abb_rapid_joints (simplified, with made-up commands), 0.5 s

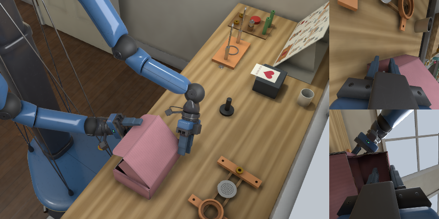R joints -44 -3 66 -152 -53 57, 482 57 148, 87 33 36, -37 -2 93, 36. L joints 3 27 58 40 -73 -13, 642 112 61, 25 -60 -76, -10 -80 60, 30. Torso joints 704. Base. Camera 964 -464 1146, -36 50 -79, 81 59 1
T_ROB_R: MoveAbsJ [-44.0,-2.7,66.1,-152.3,-52.8,57.3], v10, fine, tool0;
T_ROB_R: g_MoveTo 35.6;
T_ROB_L: MoveAbsJ [3.5,26.5,57.7,40.0,-73.2,-12.5], v10, fine, tool0;
T_ROB_L: g_MoveTo 30.0;
Set_torso [703.6];
Set_base [0.0,0.0,0.0];

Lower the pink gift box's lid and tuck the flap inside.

T_ROB_R: MoveAbsJ [-46.0,-7.9,79.5,-131.3,-36.7,42.2], v200, fine, tool0;
T_ROB_R: g_MoveTo 40.1;
T_ROB_L: MoveAbsJ [3.4,26.6,57.4,40.0,-73.3,-12.7], v10, fine, tool0;
T_ROB_L: g_MoveTo 29.9;
